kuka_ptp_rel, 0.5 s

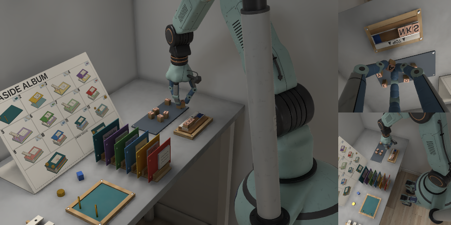R joints 23 22 109 6 40 -75, 407 -182 80, 1 0 -100, 68 74 0, 11, tips 0 -24 147, 7 4 147, -8 4 147. Torso joints 242. Base. Camera -342 894 779, 52 -70 -49, -81 -58 -2

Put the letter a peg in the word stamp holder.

PTP_REL {A1 2.71, A2 -5.48, A3 12.61, A4 1.72, A5 -6.86, A6 -45.66}
GRIP(0.0)
